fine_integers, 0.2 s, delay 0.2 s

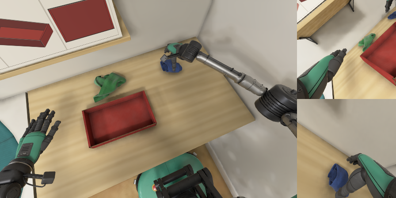R 694 -184 72, 7 -2 -100, 99 -9 7, 96, tips 15 -12 123, 21 106 124, 3 106 125, -13 107 121, -28 104 102. L 497 414 122, 27 -8 -96, -93 25 -28, 30, tips 56 -104 74, 26 -143 97, 4 -153 102, -17 -142 101, -40 -121 88. Base. Camera 300 103 676, 35 -14 -93, -38 -93 0
69440,-18439,7202,22736,20797,583,9600,1488,-1224,12293,2136,10576,12421,347,10613,12538,-1289,10658,12134,-2808,10438,10210,49716,41374,12199,-17926,23453,-3408,2953,5565,-10368,7426,2640,-14327,9679,428,-15314,10174,-1744,-14192,10135,-3967,-12055,8825,0,0,0

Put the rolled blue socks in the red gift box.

69301,-18198,5307,22677,21073,279,9596,1489,-1250,12325,2129,10579,12442,352,10630,12537,-1284,10675,12129,-2795,10474,10257,49725,41348,12208,-17921,23461,-3408,3005,5565,-10363,7431,2638,-14290,9710,428,-15338,10140,-1799,-14501,9727,-4031,-12295,8486,-4,10,-3
